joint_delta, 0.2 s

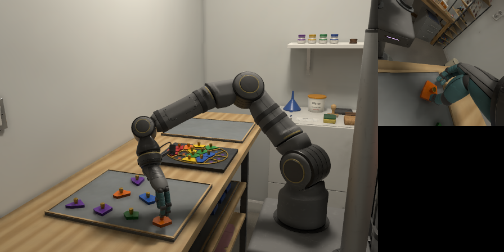R joints 29 41 60 93 1 73 -104, 402 181 50, 0 0 -100, -65 76 0, 33, tips 12 16 105, 20 62 105, 6 62 105. Torso joints 526. Base. Camera 37 919 512, 34 -90 -28, -94 -35 -2

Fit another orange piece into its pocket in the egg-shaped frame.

R496509493507494486497489t501507500i500495500m500495500 B500500500
